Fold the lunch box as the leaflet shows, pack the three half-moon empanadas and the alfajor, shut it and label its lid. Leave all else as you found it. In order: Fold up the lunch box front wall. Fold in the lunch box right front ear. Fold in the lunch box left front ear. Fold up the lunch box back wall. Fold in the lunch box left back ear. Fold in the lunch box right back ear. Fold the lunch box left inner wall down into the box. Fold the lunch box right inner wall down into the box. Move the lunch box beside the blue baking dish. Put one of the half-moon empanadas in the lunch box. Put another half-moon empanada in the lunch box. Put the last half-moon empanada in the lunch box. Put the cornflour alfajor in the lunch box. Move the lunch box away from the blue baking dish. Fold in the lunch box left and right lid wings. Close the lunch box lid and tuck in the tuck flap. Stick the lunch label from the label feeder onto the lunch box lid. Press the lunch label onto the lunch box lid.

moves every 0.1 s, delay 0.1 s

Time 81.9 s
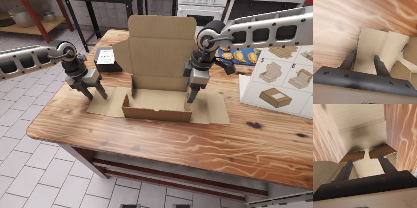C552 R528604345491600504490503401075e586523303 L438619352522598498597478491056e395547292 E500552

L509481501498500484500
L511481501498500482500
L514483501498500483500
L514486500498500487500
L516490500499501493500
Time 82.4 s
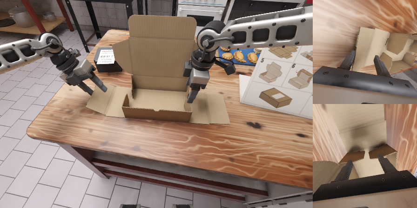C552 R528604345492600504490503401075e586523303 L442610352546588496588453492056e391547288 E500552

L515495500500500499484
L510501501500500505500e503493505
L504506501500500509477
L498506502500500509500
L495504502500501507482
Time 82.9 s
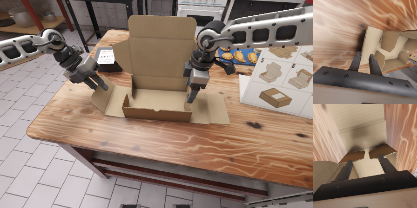C552 R528604345492600504490503401075e586523303 L446607351545589496589455492018e392545290 E500552

L494503502500500504500
L498503502500500502500
hold
L500500502500500502500
L505489502501500508500
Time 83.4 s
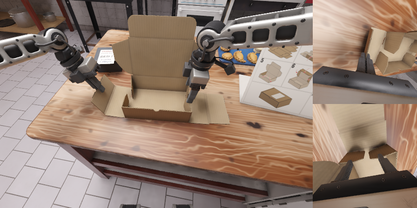C552 R528604345491600504490503401075e586523303 L445608351540592496591460492002e392545290 E500552

L511478501501500514500
L517473501501500518500
L521475500501500518500
L525479500501501518500
L529483499501501518500
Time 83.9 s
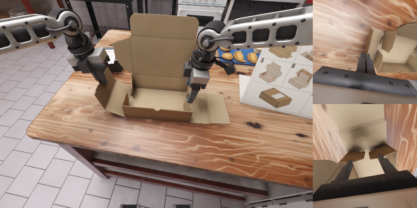C552 R528604345492600504490503401075e586523303 L451597351516599499598484492002e398536296 E500552

L532487499501501518500
L533490499501501518500
L533495499501500518500
L532498499501500517500
L521500500501501510500
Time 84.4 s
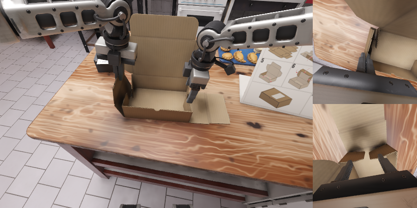C552 R528604345491600504490503401075e586523303 L467590349481598502598519492002e419528307 E500552

hold
hold
L501502502500500499500
hold
L500501502500500499520
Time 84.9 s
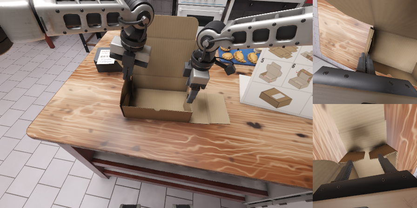C552 R528604345491600504490503401075e586523303 L472589349472596502596528492002e427528309 E500552

L494496503499500492500
L486489503498500484516
L471480505498500478500
L458477506498500476500
L446493503497500476500
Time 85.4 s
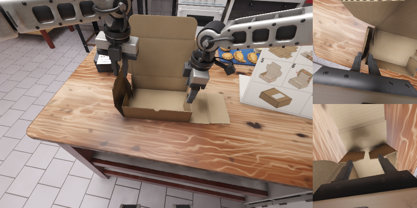C552 R528604345491600504490503401075e586523303 L465584349492600501599508491020e413527305 E500552

L439516498497501476500
L440535493497500477500e449524455
L448544490497500477500
L468550488497500478500
L489551487498500480503
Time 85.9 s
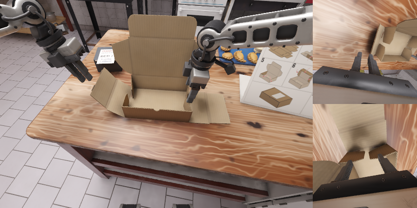C552 R528603345491600504490503401075e587523303 L435592347536593496593464491020e385537284 E500552

L517539488499500485500
L536523490499500491515
L541507494499500493500
L533499497499500494516
L528497499499500493500
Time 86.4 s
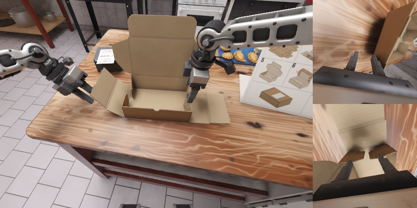C552 R528603345491600504490503401075e586523303 L443608340559581495580441492038e383547279 E500552

L527499499499500493504
L527500499499500495500
L528499499
L529496499500500501500e507496510
L528493499500500504500
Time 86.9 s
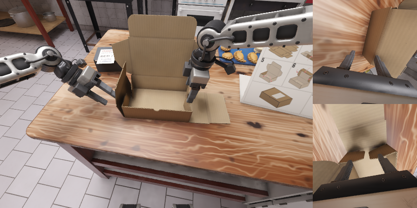C552 R528603345491600504490503401075e586523303 L458606339566575494574433493057e386550282 E500552

L527491500500500504500
L527494500500500504507
L530501500500501504500
L522507500500501506509
L514512500500500510500
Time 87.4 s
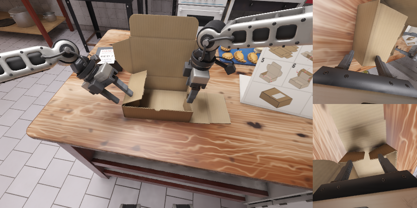C552 R528604345491600503490502400076e586523303 L471603337561579495579439493063e390547288 E500552

L508517501501500514500
L504520502501500518500
L501519502501500518500
L500512502501500511500
L499508502500500505497
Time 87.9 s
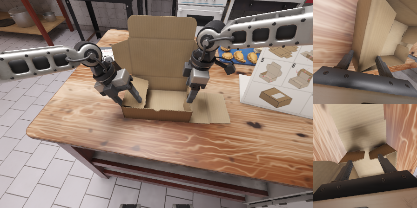C552 R528604345491600504490503401075e586523303 L475609337540592496591460491066e398545295 E500552

L500505502
hold
hold
hold
L498509502496500509493
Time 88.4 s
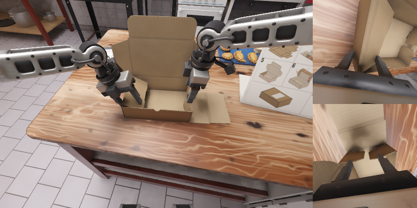C552 R528604345491600503490503401075e586523303 L475611337536593497593464491063e400544296 E500552

L496515502493500517479
L496516502489502520500
L498515502486503519490
L494511502485503517489
L494508502484503513490
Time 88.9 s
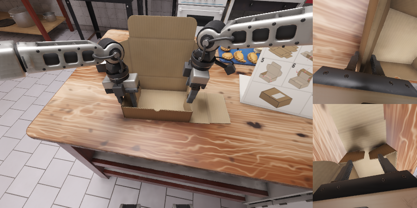C552 R528604345491600503490503401075e586523303 L472615338509598483599489493034e413543304 E500552

L491506502483502509489
L490505502483502507490
L490505502487502506500
L492506501492502505490
L493506501496501503490
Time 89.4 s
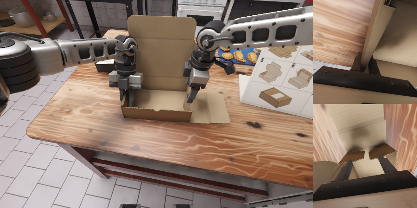C552 R528604345491600504490503401075e586523303 L469616338494590457599502489019e429546309 E500552

L496505501
L497505501499501502496
hold
L496505501499502503500
L495505501499503504500
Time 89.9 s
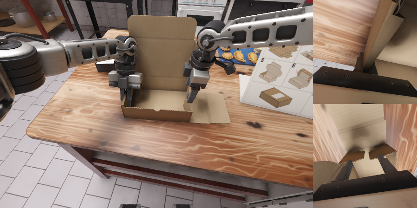C552 R528604345491600504490503401075e586523303 L469616338493589454599503490010e431546309 E500552

L495508501499503504503
L495512501499503504500
L497513501
L496514502499501503500
L496516501
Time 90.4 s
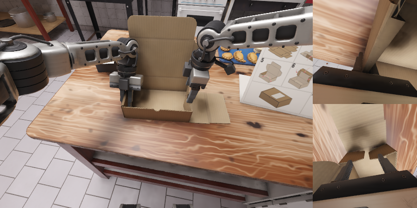C552 R528604345491600504490503401075e586524303 L468618338490589455599505488014e432547309 E500552

L496518501498502503500
hold
L496516499495502503507
L494516498494504506500
L493517498494505508500
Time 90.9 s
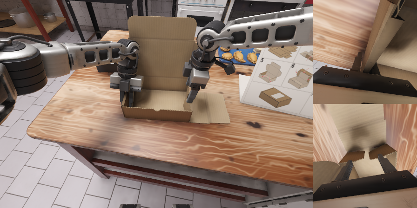C552 R528604346491600504490503401075e586524304 L468619339488591460599508489021e432547309 E500552

L495516497492504506500
hold
hold
L499508496493502501500
L500501496495501498500
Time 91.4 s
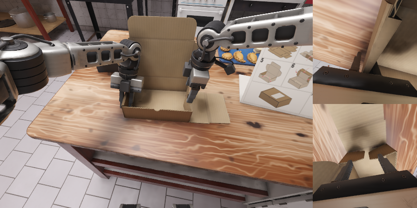C552 R528604346491600503490503401075e586524304 L467619340484591462599512488022e433546310 E500552

L501493496496500496500
R506520497497499498500 L503488498499499495500
R510503496497495497500 L503491508510498494500e478486497
R516485494498489497481 L503499516520499493500
R522482493500479498500 L503505519526500494500
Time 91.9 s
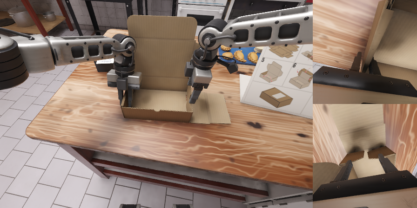C552 R530603343494600500495500400078e587523301 L468615340494595471599503490021e424543307 E500552

R528488492501469497500 L503509519526500495500
R532499492500464497500 L502508513516500497500
R532502494500463497500 L501504506505500498479
R530505495501464498500 L500501501
R527509496502464499500e516503488 L499501500500500500500
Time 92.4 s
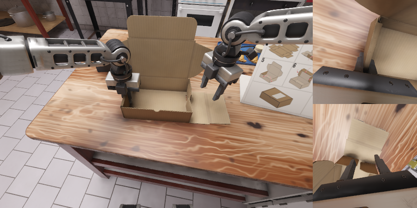C552 R546599339498600500551501414056e597521295 L469618346500600500600500491009e415540304 E500552

R525513499502463500500e514505489
R523515501502463501500e513509490 L500501500
R522519502501464502500e511512491
R520523503501465503500e508514494
R516534503501471502500e504519498
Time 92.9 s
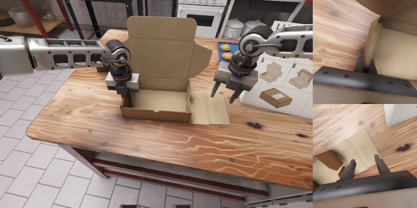C552 R558606339495600501594505465056e605525289 L469618346500600500600500491009e415540305 E500552

R512541502501478501500e500520502
R506530501501488501500e497513504
R502511501
hold
hold
